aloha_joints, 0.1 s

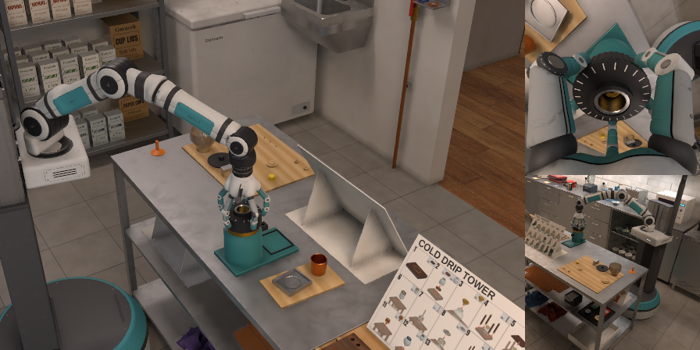R joints 45 51 62 0 68 -144, 549 -482 951, 0 1 -100, -16 99 1, 105, tips 0 -62 147, 58 -19 146, 36 48 147, -35 49 146, -58 -19 147. Torso joints 662. Base. Camera -20 -2019 2146, 32 78 -54, 93 -37 1
[0.781, 0.882, 1.083, 0.005, 1.179, -2.514, 0.67, 0.000, -0.062, 0.147, 0.058, -0.019, 0.146, 0.036, 0.048, 0.147, -0.035, 0.049, 0.146, -0.058, -0.019, 0.147, 0.662, 0.000, 0.000, 0.000]

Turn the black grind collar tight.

[0.780, 0.881, 1.083, 0.001, 1.179, -2.106, 0.57, 0.000, -0.050, 0.146, 0.038, -0.012, 0.144, 0.023, 0.032, 0.144, -0.023, 0.032, 0.144, -0.038, -0.012, 0.144, 0.662, 0.000, 0.000, 0.000]
